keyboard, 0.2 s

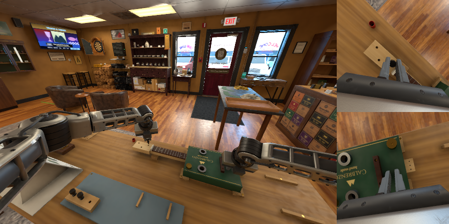R 284 453 345, 13 91 39, 95 0 -31, 12. L -117 417 506, -7 93 35, 98 -1 21, 16. Base. Camera 515, 0 44 90, 100 0 0

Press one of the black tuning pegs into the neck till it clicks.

L> f5 x16
